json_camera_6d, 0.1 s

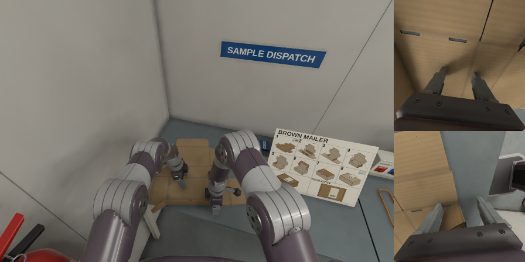R 81 333 875, 1 72 69, -1 69 -72, 80. L -68 251 978, 23 71 67, 6 -69 72, 60. Base. Camera 878, 0 -72 -69
{"right": {"position": [0.081, 0.333, 0.875], "rotation": [1.000, -0.002, -0.010, -0.006, 0.693, -0.721], "gripper": 0.080}, "left": {"position": [-0.068, 0.251, 0.978], "rotation": [-0.972, 0.125, 0.196, 0.056, -0.694, 0.718], "gripper": 0.060}, "base": [0.000, 0.000, 0.000]}

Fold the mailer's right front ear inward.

{"right": {"position": [0.062, 0.331, 0.879], "rotation": [1.000, -0.002, -0.010, -0.006, 0.686, -0.728], "gripper": 0.077}, "left": {"position": [-0.067, 0.261, 0.986], "rotation": [-0.972, 0.129, 0.197, 0.055, -0.691, 0.721], "gripper": 0.060}, "base": [0.000, 0.000, 0.000]}
